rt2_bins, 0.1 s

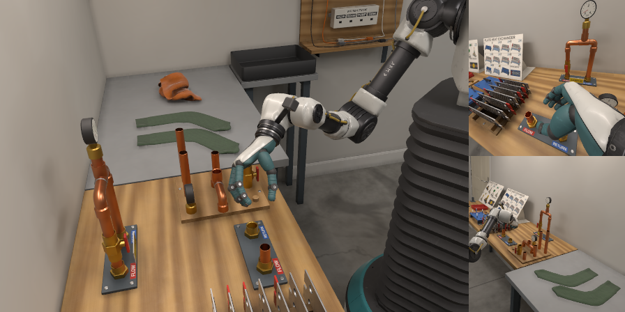R 629 -268 939, 38 59 -71, 87 -50 5, 40, tips 15 20 124, 21 74 125, 4 74 125, -13 75 121, -28 77 110. Base. Camera 1144 163 1447, -62 -60 -52, -68 74 -4

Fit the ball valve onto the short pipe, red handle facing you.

0 121 119 129 117 132 135 146 128 128 128 128 128 128 128 128 128 128 128 128 128 128 128 128 128 128
